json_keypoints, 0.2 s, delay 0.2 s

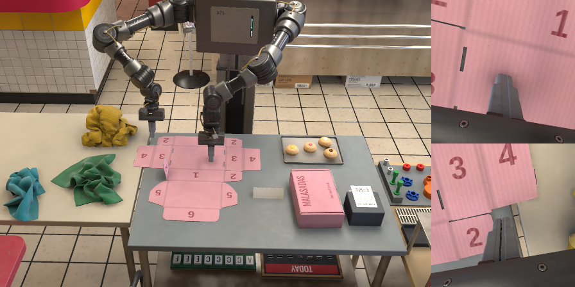R 452 -333 825, 30 3 -95, 8 -100 0, 0. L 553 -50 797, 27 2 -96, 8 -100 0, 0. Camera 2071 164 2092, -78 -10 -62, -13 99 0
{"right": {"points": [416.2, -335.7, 939.7, 451.7, -322.7, 825.4, 453.3, -342.6, 825.4]}, "left": {"points": [521.1, -52.2, 912.6, 553.7, -59.7, 796.9, 552.1, -39.8, 796.9]}}

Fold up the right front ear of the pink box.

{"right": {"points": [415.9, -330.8, 911.0, 452.1, -315.3, 797.0, 454.1, -340.3, 797.0]}, "left": {"points": [521.3, -51.9, 903.6, 553.1, -59.5, 787.7, 551.6, -39.6, 787.7]}}
